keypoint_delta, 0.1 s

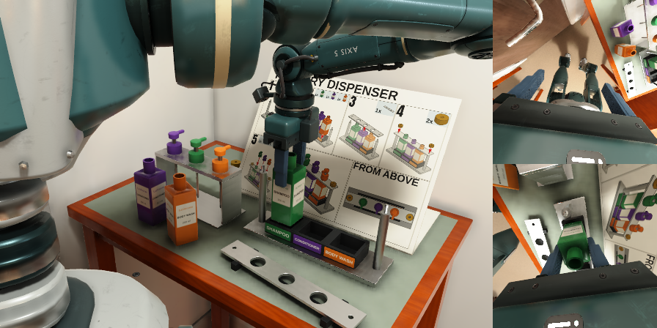R 84 362 739, 0 100 0, 60 0 80, 46. L -346 121 632, 0 100 0, 99 0 14, 110. Base. Camera 1257, 0 42 91, 100 -1 0

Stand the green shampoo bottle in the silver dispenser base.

R500505500503500504497500496 B500500500
